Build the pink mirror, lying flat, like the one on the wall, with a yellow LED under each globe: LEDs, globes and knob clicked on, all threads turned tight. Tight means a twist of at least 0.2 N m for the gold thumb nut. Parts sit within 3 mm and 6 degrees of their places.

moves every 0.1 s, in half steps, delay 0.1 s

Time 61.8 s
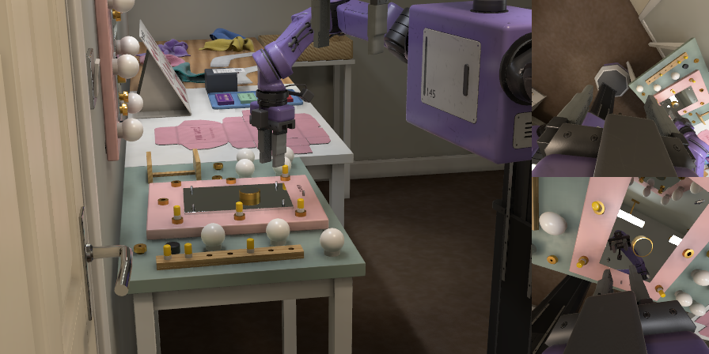C518 R501634687498600499434499575032e532555759 L531553575500600500427500568094e605516539

R471500345495496503500e397438358
R471500345495494503500e414460359
R469500345495494505500e426480358
R470504343493494504500
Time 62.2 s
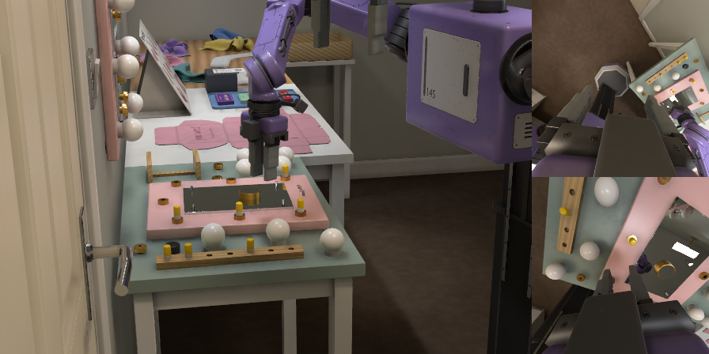C518 R497634666497600498433499574032e520547742 L531553575500600500427500568094e605516539

R472508343493494504500
R473528356
R477554378e466536381
R482572412
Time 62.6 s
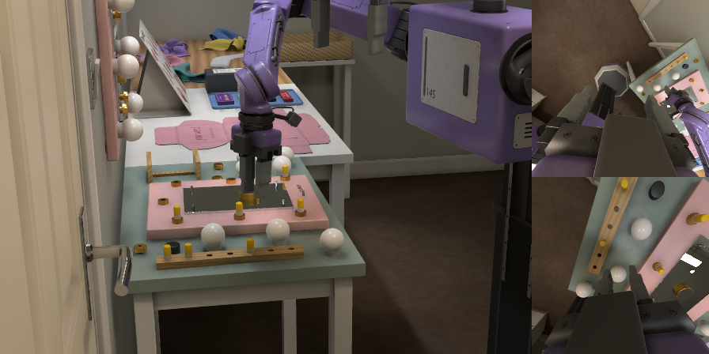C518 R492636640495600496430500572032e510547714 L531553575500600500427500568094e605516539

R489574447
R492558475
hold
hold
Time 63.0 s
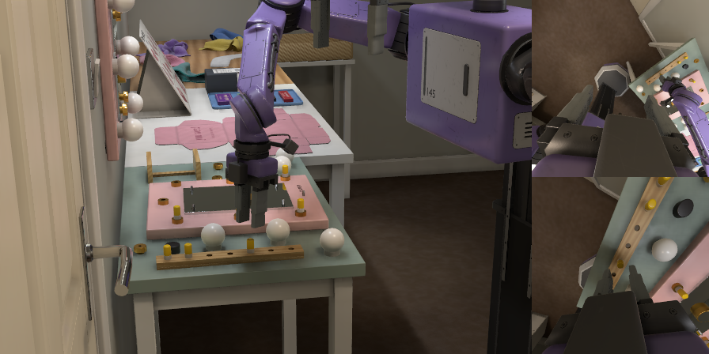C518 R490647631495600495430500572032e507553706 L531553575500600500427500568094e605516539

hold
hold
hold
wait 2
R500510500
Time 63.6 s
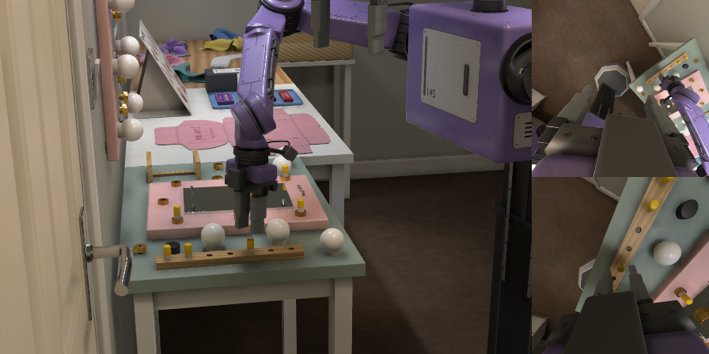C518 R490648631495600494430500572032e507553706 L531553575500600500427500568094e605516539

R500520500
R502536501
R500544500e496526493
R499544502e496528493
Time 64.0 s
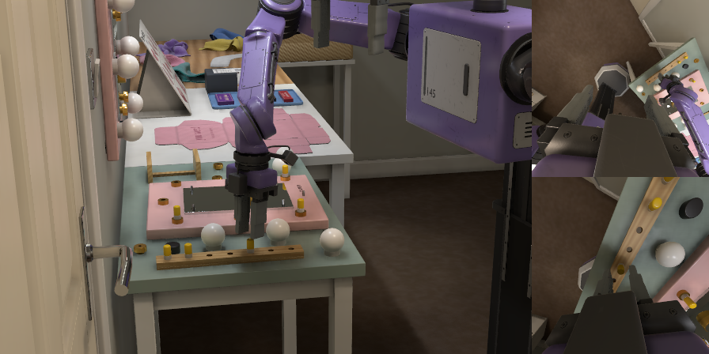C518 R490652631495600494430500572032e507555705 L531553575500600500427500568094e605516539

R499538502e497524497
hold
R502512501
hold
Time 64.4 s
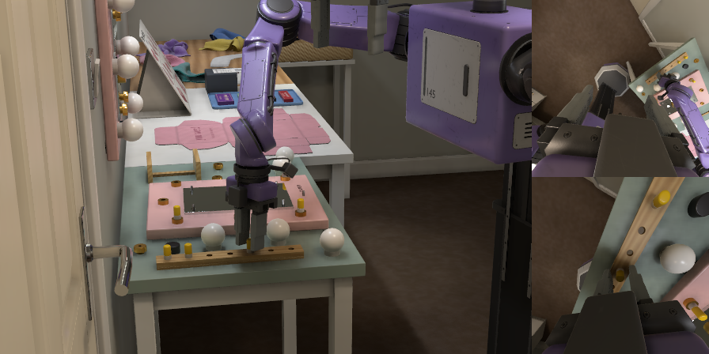C518 R490657631495600494430500572032e506558704 L531553575500600500427500568094e605516539

R501502498499498502468
R500500500
R500500500
R500500500500500500500
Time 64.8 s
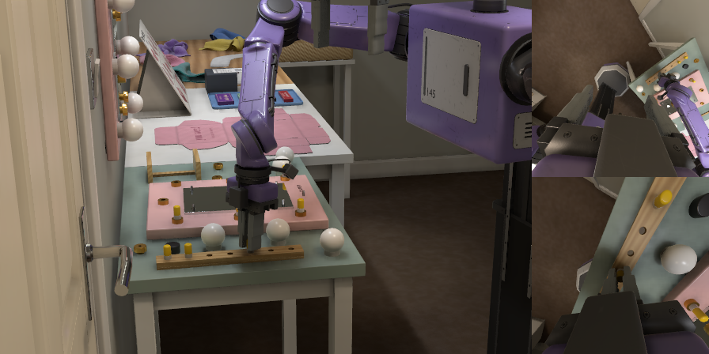C518 R490657631494600494430500571013e506558704 L531553575500600500427500568094e605516539

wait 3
R499482502
R497460505
R481436526
R464426550e511466561
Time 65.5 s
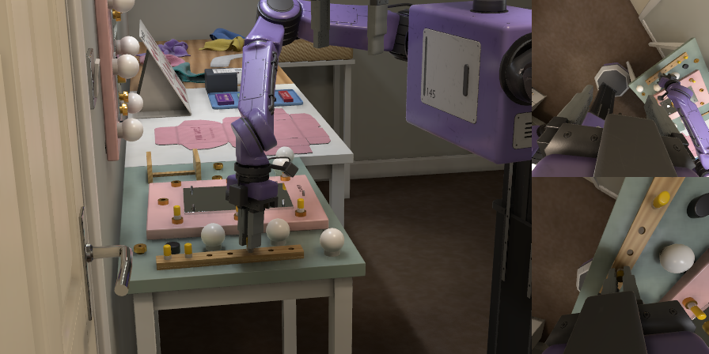C518 R490654631494600494430500571013e507555706 L531553575500600500427500568094e605516539

R441438579e512480580
R425460602e513496589
R415480616e515508589
R409492623e517514583
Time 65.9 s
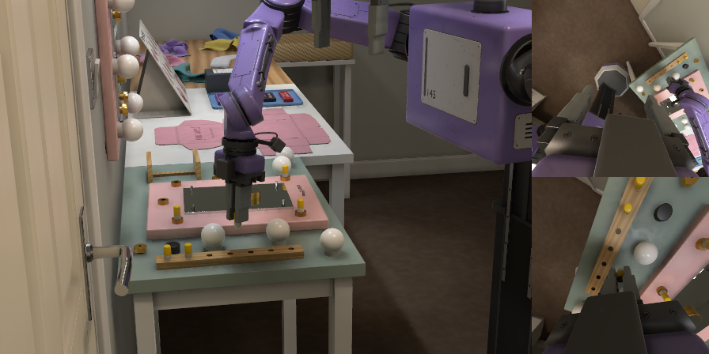C518 R483645641494600494430500571013e508553716 L531553575500600500427500568094e605516539

R409498623e518520577
R409500623e519518567
R408500624e519518559
R408500624e518520550
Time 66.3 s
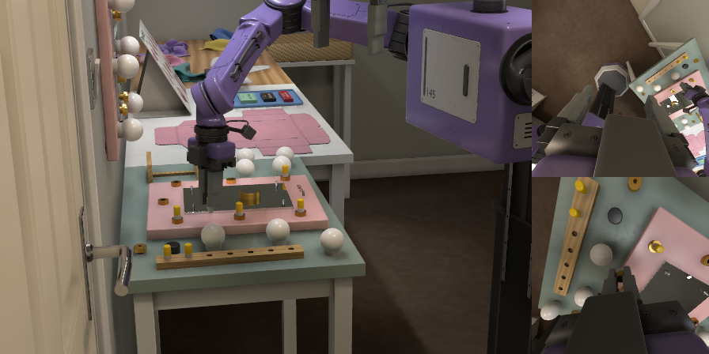C518 R466644662494600494430500571013e512556731 L531553575500600500427500568094e605516539

R408500624e514524541
R409502623e512524532
R412504619e507522521
R418508611e503524511
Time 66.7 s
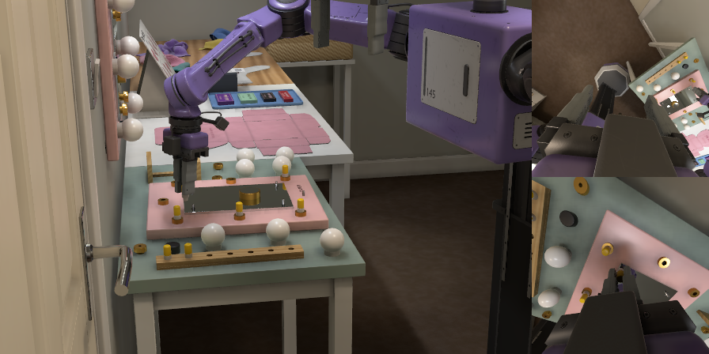C518 R453644679495600494430501571013e513559736 L531553575500600500427500568094e605516539

R437518587
R459526559
R477522531
hold
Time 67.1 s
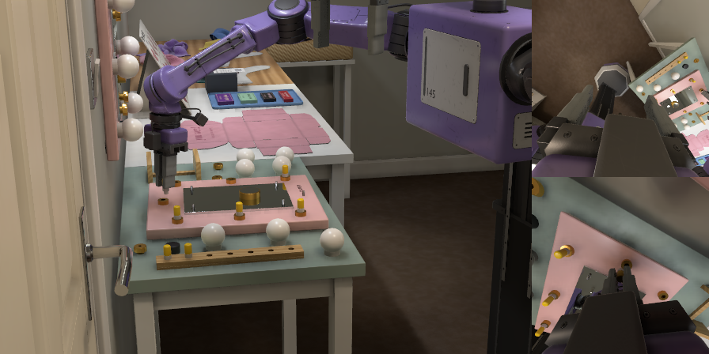C518 R442646694495600494430501571013e514563737 L531553575500600500427500568094e605516539

hold
hold
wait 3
R501504498
R499508498
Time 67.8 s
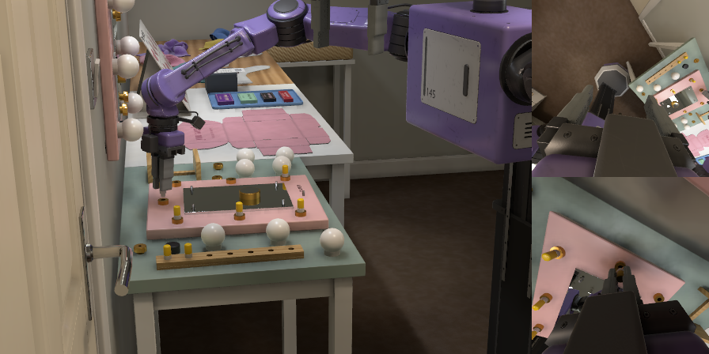C518 R441648696494600494430500571013e513564736 L531553575500600500427500568094e605516539

R499512498
R499514498
R500514500
R500516500
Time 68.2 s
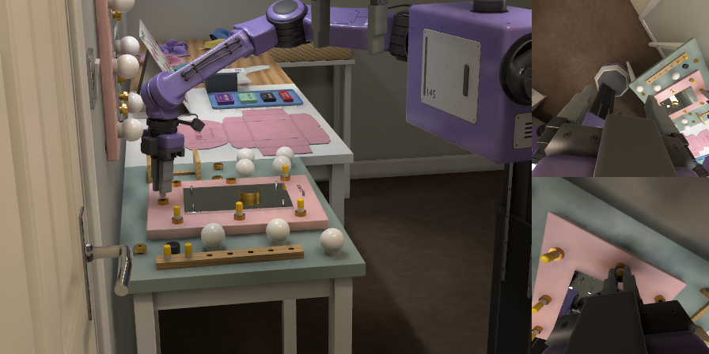C518 R441650695494600494430500571013e513564735 L531553575500600500427500568094e605516539

R500518500
R500524500
R500528500
R500538500
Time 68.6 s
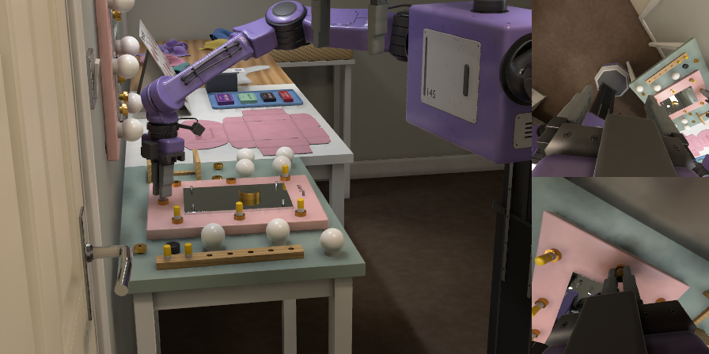C518 R441652695494600494430500571013e512565735 L531553575500600500427500568094e605516539

R500546500
R500552500
hold
hold
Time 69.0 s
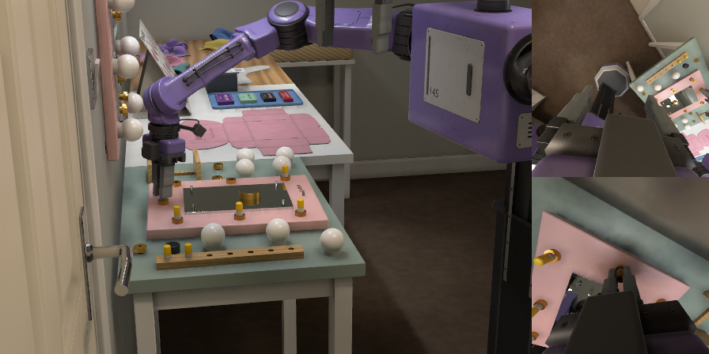C518 R441653695492600494430499571015e512566734 L533553575499600500427499568094e605516539

hold
hold
R502518501
R502500501
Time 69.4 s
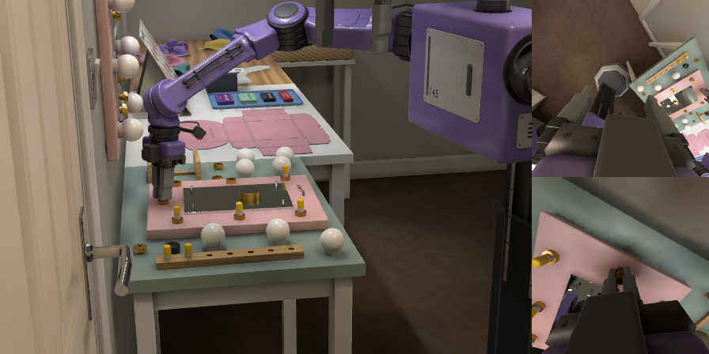C518 R441653695492600494430499571013e512566734 L532553575499600500427499568094e605516539

R502496501
hold
hold
hold
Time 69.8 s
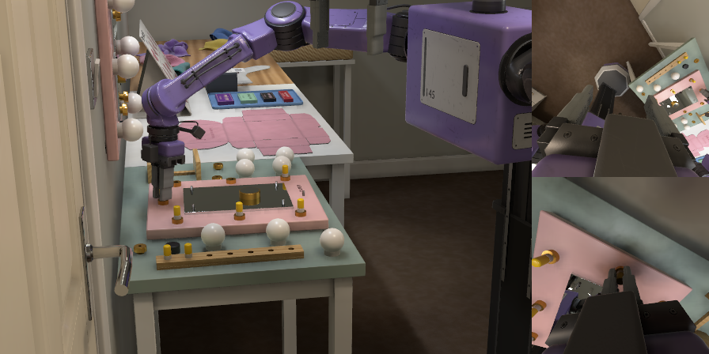C518 R441653695494600494430500571013e512565735 L531553575500600500427500568094e605516539

hold
hold
R500496500501500498514
hold
hold
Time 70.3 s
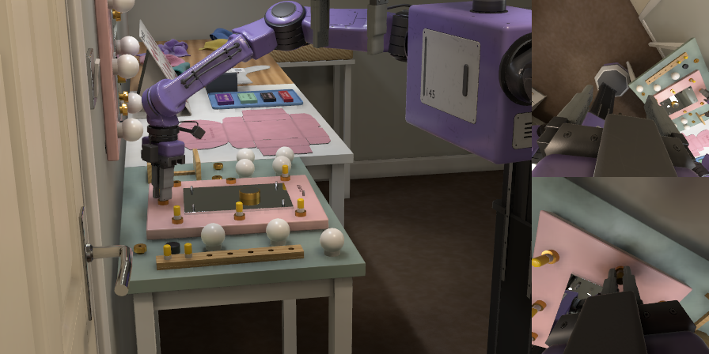C518 R441653695494600494430500571027e512565735 L531553575500600500427500568094e605516539

R502500501
R502492501
R502474501e504494509
R500444500e508482515
